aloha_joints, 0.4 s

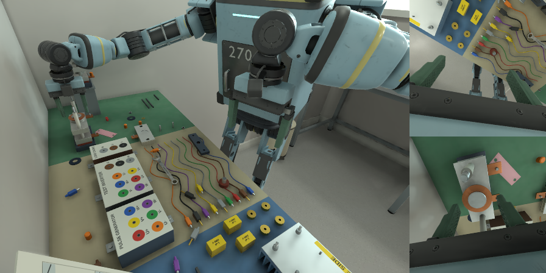R joints 66 47 -44 64 61 -96 116, 534 -475 138, 0 1 -100, -94 34 0, 66. L joints 95 44 -78 117 -90 99 -107, 393 180 268, 0 0 -100, 0 -100 0, 110. Torso joints 505. Base. Camera 791 340 529, -66 -50 -56, -63 78 4
[1.657, 0.764, -1.362, 2.045, -1.571, 1.728, -1.868, 1.00, 1.150, 0.823, -0.763, 1.119, 1.072, -1.676, 2.018, 0.60, 0.505, 0.000, 0.000, 0.000]

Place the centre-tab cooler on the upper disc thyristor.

[1.656, 0.764, -1.362, 2.045, -1.571, 1.728, -1.868, 1.00, 1.227, 0.846, -0.771, 1.164, 1.097, -1.770, 1.803, 0.57, 0.505, 0.000, 0.000, 0.000]
